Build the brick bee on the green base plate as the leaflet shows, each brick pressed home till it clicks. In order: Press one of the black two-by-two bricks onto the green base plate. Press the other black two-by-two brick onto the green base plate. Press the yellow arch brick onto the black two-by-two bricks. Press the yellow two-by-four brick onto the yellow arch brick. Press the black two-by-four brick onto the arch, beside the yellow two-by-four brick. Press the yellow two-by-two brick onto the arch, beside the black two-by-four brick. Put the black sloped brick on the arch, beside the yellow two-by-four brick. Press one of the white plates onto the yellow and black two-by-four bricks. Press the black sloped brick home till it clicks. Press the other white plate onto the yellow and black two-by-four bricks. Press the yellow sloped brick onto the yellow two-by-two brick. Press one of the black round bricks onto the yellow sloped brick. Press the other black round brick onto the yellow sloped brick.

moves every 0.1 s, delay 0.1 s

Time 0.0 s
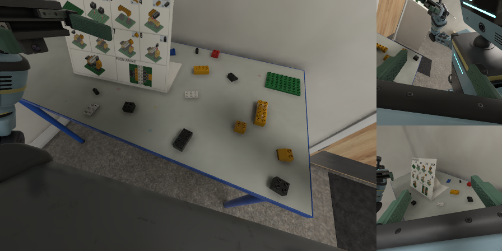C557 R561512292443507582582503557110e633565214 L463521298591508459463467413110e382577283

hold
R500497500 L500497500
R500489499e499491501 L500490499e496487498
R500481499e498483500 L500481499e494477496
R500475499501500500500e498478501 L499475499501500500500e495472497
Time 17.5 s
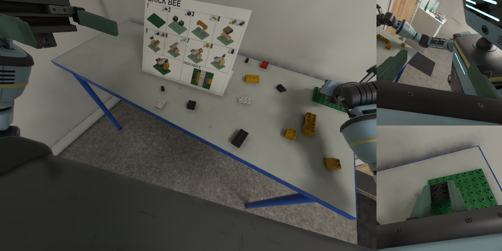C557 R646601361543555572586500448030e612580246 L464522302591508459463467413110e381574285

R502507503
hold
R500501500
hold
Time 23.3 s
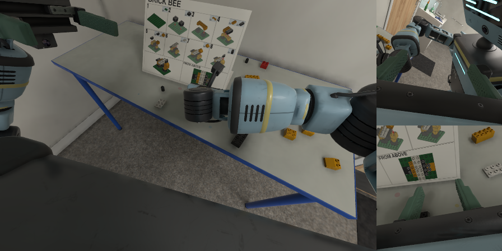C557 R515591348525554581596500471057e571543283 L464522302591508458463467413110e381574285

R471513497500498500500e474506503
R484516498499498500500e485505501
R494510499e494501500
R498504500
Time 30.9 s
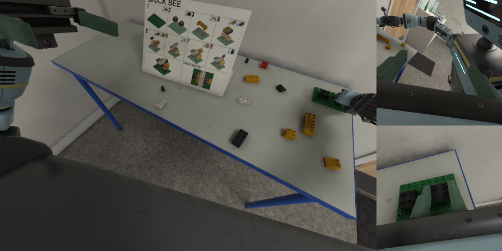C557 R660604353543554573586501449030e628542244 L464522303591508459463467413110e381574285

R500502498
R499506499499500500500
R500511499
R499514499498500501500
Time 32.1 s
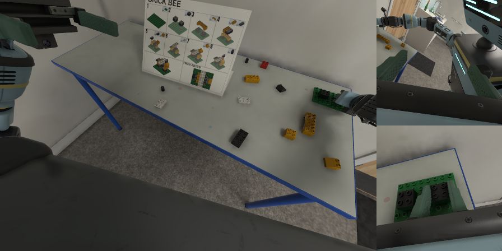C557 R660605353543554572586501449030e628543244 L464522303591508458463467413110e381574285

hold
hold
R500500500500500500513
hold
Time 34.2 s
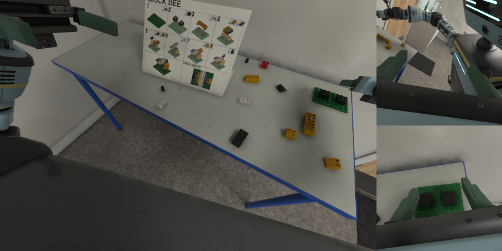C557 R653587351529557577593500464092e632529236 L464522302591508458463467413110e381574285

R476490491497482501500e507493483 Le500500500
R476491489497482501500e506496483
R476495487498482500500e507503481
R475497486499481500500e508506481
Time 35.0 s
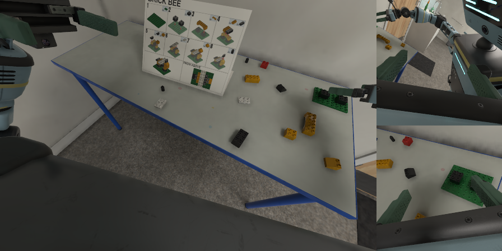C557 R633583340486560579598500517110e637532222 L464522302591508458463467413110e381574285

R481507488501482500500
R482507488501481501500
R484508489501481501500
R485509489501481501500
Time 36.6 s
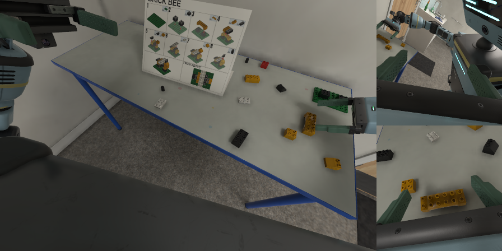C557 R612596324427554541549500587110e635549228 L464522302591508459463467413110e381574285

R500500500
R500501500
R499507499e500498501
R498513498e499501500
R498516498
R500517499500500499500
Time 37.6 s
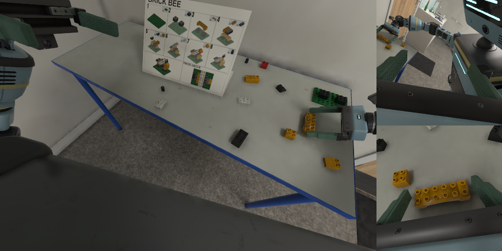C557 R611607323427555541549500587110e633553230 L464522303591508458463467413110e381574285

R500500500
hold
R500500500500500500460
R500500500500500500460
R500500500500500500460
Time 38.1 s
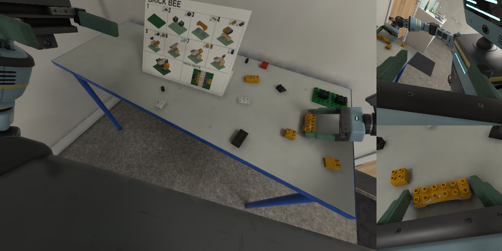C557 R611607323427555541549500587095e633553230 L464522303591508458463467413110e381574285

R500500500500500500460
R500500500500500500490
R500500500500500500490
R500500500500500500490
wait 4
R500487500
R501472500
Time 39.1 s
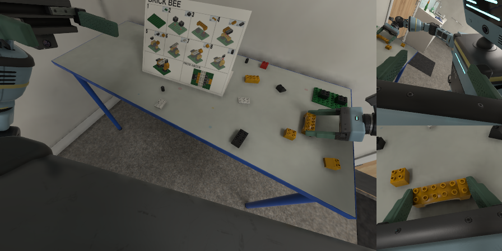C557 R611606323427555541549500587094e634552229 L464522303591508458463467413110e381574285

R502459500500503500500
R503455500500506501500
R507462500500511500500
R510471500500516500500
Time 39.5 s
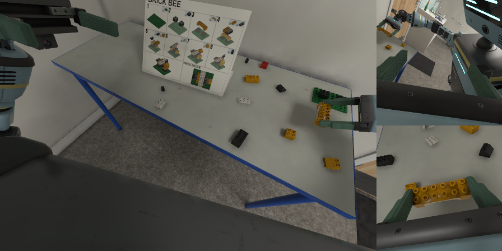C557 R613588323431555547557500582094e637545223 L464522303591508458463467413110e381574285

R511477499500519500500
R511479499500519500500
R511479499500519500500
R512480500501519501500
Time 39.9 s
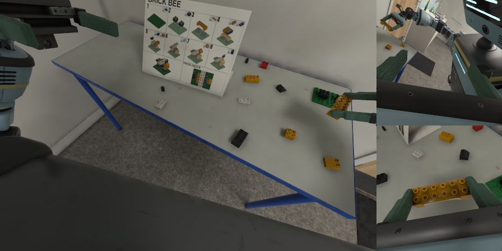C557 R617579323447555564577500563094e639540211 L464522303591508458463467413110e381574285

R512483501501518500500
R513486503500518500500
R513488505500519500500e501490491
R515493507500519500500
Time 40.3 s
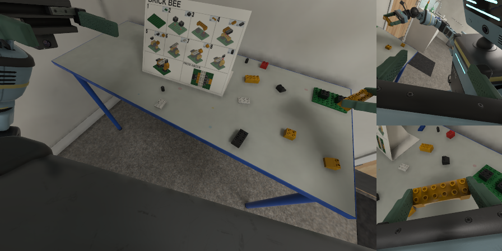C557 R623573324467555577592500540094e640537205 L464522303591508458463467413110e381574285

R515496509500519500500
R516501511499519501500
R516503513500519500500
R517507515500519500500
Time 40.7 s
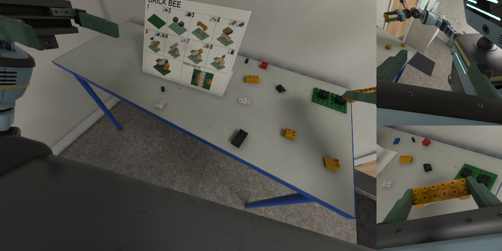C557 R629573329489555583599500513094e640535207 L464522303591508458463467413110e381574285

R518510518500519500500
R519513520500519500500
R520516521500520500500e496503528
R520518522500520500500e495505529
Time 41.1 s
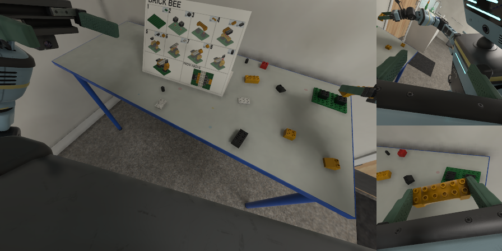C557 R637578337512556582599500485094e639536216 L464522303591508459463467413110e381574285

R520519522500519500500e493508531
R519520522500519500500e491511532
R518522521501518500500e489512533
R516527518500516499500e488514530
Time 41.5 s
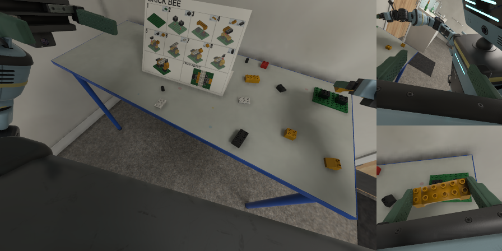C557 R645587346534556576591500459094e635539230 L464521302591508459463467413110e381574285

R511524512500511500500e490513523
R506522505500506500500e494511512
R503514501500503500500
hold
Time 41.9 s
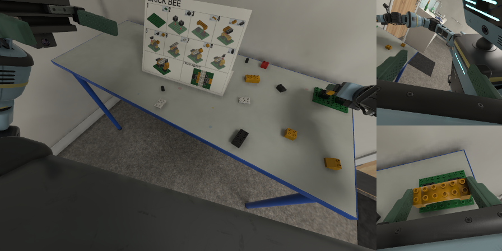C557 R649595350542555572586500449094e632543236 L464521302591508458463467413110e381574285

hold
hold
R504502506
R508504512
R508505515
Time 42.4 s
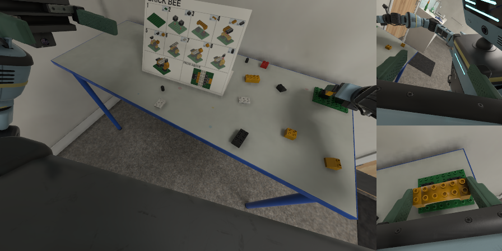C557 R650596351543556571586500449094e631544239 L464521302591508459463467413110e381574286

R508504514
R506505510
R504505505
R501504501
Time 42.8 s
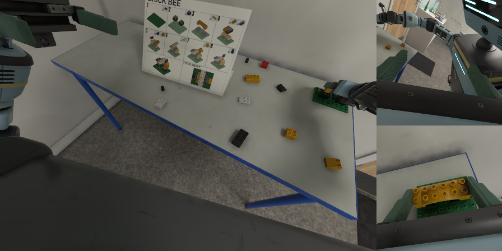C557 R653598356542556571586500449094e628546243 L464521302591508459463467413110e381574285

R500501500
R500500500
hold
hold
R500501500500500501500
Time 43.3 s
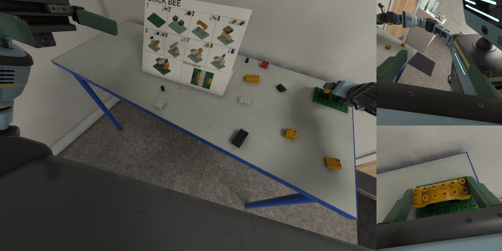C557 R653599357542556572586500449094e628546243 L464521302591508459463467413110e381574285

R500503500
R499504500
R499503500
R500502500499500500500
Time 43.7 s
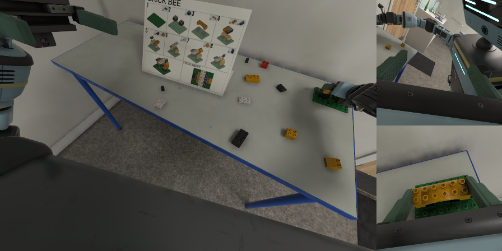C557 R653600357542556572586501449094e628546244 L464521302591508459463467413110e381574285

R501502500
hold
R500503499
R500507499
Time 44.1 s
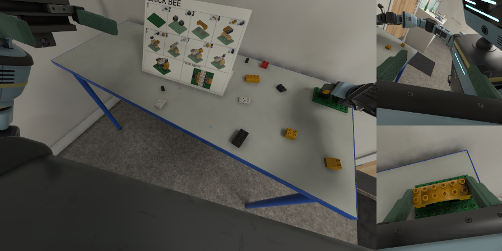C557 R653600357542556571586501449094e628546244 L464521302591508459463467413110e381574286

R500512499498500501500
R500515498
R500516498497500501500
R500517498
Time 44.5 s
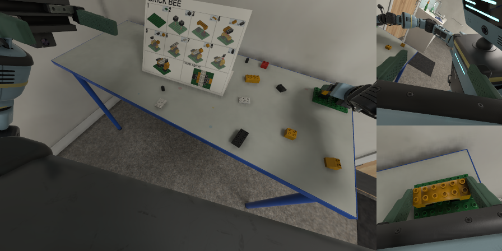C557 R653601357542556571586500449094e628547245 L464521302591508459463467413110e381574286

R500515498
R500509499498500501500e499498501
R500503500499500501500e500496500
R500502500e500498500
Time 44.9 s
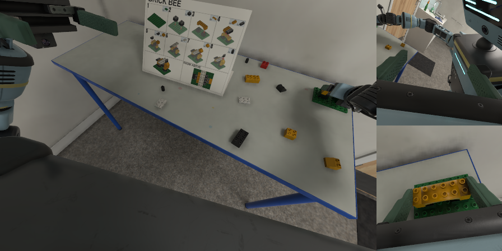C557 R653601357542556571586500449094e628547244 L464522302591508459463467413110e381574285

R500501500e500499500
R500501500500500501500e500499500
hold
hold
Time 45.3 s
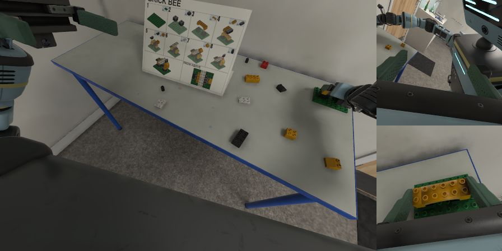C557 R653601357542556571586501449094e628546244 L464521302591508458463467413110e381574285

R500502500500500500513
hold
R500500500
R500499500500500501500
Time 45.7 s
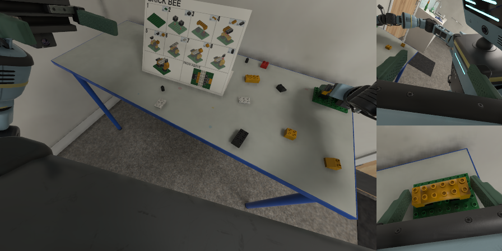C557 R653601357542556571586500449107e627547244 L464521302591508459463467413110e381574285

R500497500
R500488500
R498477501
R490469504500498500500
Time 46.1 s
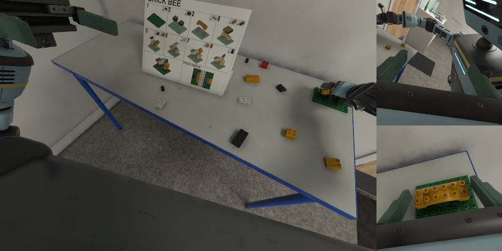C557 R653596357542556571586501449107e628544243 L464521302591508459463467413110e381574285

R479469509500495500500
R466481515500492500500e496488508
R456494519500490500500
R451501520500490499500
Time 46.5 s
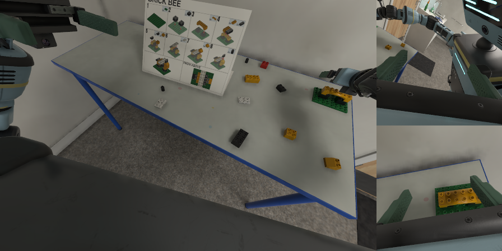C557 R639588363534556575591501458107e627540246 L464522303591508458463467413110e381574285

R450503520500490499500
R451502520501490500500
R452501520501491500500e486500518
R451502519500492500500e484499519
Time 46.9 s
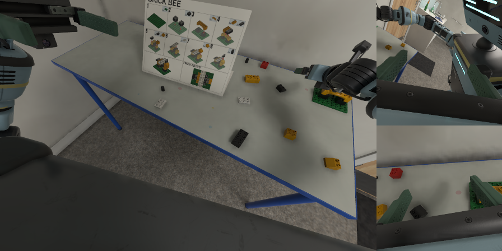C557 R618589371523555580596500472107e621542253 L464522302591508458463467413110e381574285

R451501519500493500500e482501520
R452502519500494500500e479503522
R452502519500494500500e477503522
R452502519501495500500e475503523
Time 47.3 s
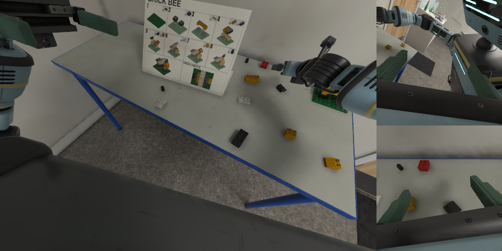C557 R597590379516555582598500481107e613542263 L464522303591508458463467413110e381574285

R453503519501495500500
R456507517500496500500
R462510514500497500500
R475514510500498500500
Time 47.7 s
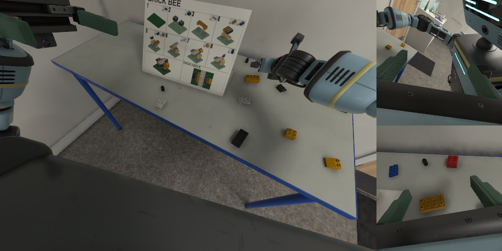C557 R581592386511555583599500486107e604544269 L464522302591508458463467413110e381574285

R487515505500498500500
R496511501
hold
R500500500
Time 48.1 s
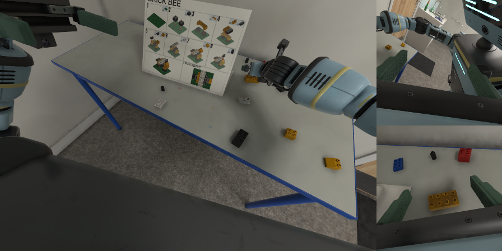C557 R575596388509555583599500489107e598548273 L464522302591508459463467413110e381574285

hold
R500502500500500500482
R500513501501500500500
R499524501501499500500e494512501
R498527500
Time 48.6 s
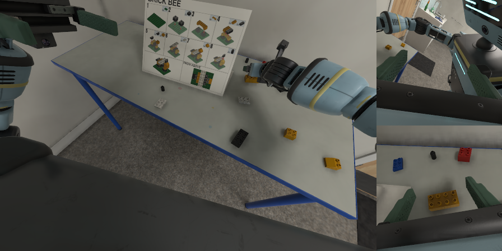C557 R575600388509555583599500489089e597551273 L464522302591508459463467413110e381574285

R499520500
R500512500
R500504500
R500500500
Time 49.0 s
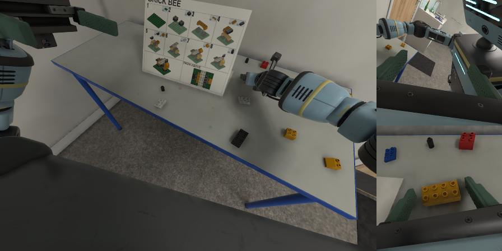C557 R575607388509554584599500489089e595554273 L464522302591508459463467413110e381574285

hold
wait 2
R500500500500500500460
R500500500500500500460
R500500500500500500460
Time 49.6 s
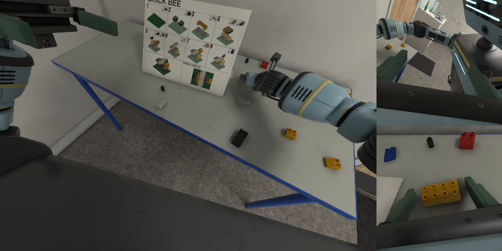C557 R575607388509554584599500489081e595554273 L464522302591508458463467413110e381574285

R500500500500500500460
R500500500500500500460
R500500500500500500490
R500500500500500500490
R500500500500500500490
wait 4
R500487500
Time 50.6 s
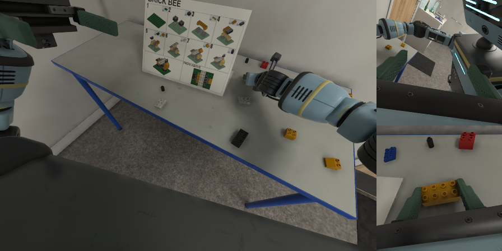C557 R575607388509554584599500489062e595554273 L464522302591508458463467413110e381574285

R500474499
R500462495500497500500
R500460489500494499500e523472490
R500468478500489500500e531474483
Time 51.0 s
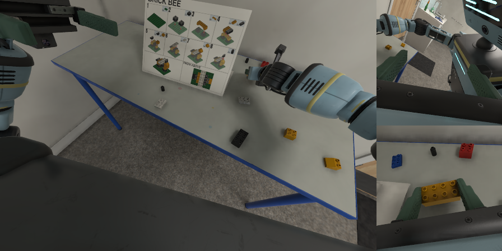C557 R575595386507554584600500492062e602546271 L464522302591508458463467413110e381574285

R500482468500484500500e537480474
R502488459500482500500
R501489455500482500500
R501489454499484500500
